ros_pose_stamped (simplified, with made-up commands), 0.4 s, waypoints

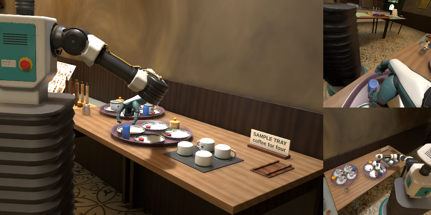R 298 -347 891, -42 15 -89, 34 94 -1, 58, tips 15 10 124, 24 83 126, 7 84 125, -10 40 66, -21 39 59. Base. Camera -1299 -515 1320, 98 1 -22, 2 -100 5
pose: {position: {x: 0.2979, y: -0.3466, z: 0.8909}, orientation: {x: -0.170, y: -0.958, z: -0.037, w: 0.227}}
gripper: {position: 0.0584}
thumb: {thumb_x: 0.0153, thumb_y: 0.0102, thumb_z: 0.1243}
index: {index_x: 0.0236, index_y: 0.0834, index_z: 0.1257}
middle: {middle_x: 0.0066, middle_y: 0.0837, middle_z: 0.1251}
ring: {ring_x: -0.0098, ring_y: 0.0401, ring_z: 0.0659}
little: {little_x: -0.0214, little_y: 0.0395, little_z: 0.0585}
base: {forward: 0.0000, left: 0.0000, turn_left: 0.000}

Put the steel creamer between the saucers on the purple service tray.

pose: {position: {x: 0.3724, y: -0.3372, z: 0.9168}, orientation: {x: -0.210, y: -0.964, z: -0.027, w: 0.157}}
gripper: {position: 0.0664}
thumb: {thumb_x: 0.0154, thumb_y: 0.0059, thumb_z: 0.1242}
index: {index_x: 0.0236, index_y: 0.0873, index_z: 0.1255}
middle: {middle_x: 0.0066, middle_y: 0.0875, middle_z: 0.1250}
ring: {ring_x: -0.0098, ring_y: 0.0401, ring_z: 0.0661}
little: {little_x: -0.0208, little_y: 0.0395, little_z: 0.0592}
base: {forward: 0.0001, left: 0.0001, turn_left: 0.000}
